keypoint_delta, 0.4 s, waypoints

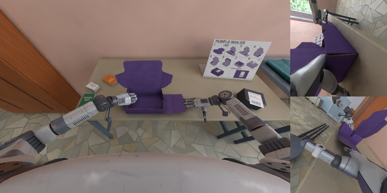R 348 652 342, -22 97 3, -97 -22 13, 96, tips 123 19 41, 27 145 95, 5 153 102, -18 144 98, -40 124 84. L -126 595 398, 2 74 68, -100 4 -2, 91, tips 15 6 124, 21 -100 125, 4 -100 125, -13 -101 121, -27 -99 105. Base. Head 0 54. Camera 1401, 0 81 58, 100 0 0

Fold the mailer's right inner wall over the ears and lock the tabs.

R500500500t500500499i500501499m499501500r500501499l500500500 L502480522510518479501525464t501500500i500500500m500501499l500498499 B500500500 E499500
